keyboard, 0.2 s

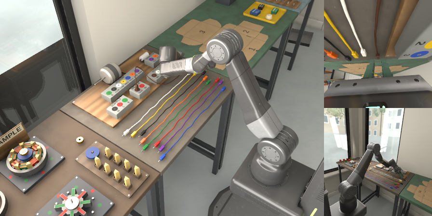R 85 978 1296, 37 71 60, -85 0 53, 19. Base. Camera 1839, -2 71 71, 100 3 0

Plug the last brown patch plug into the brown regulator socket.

> d8 f12 w13
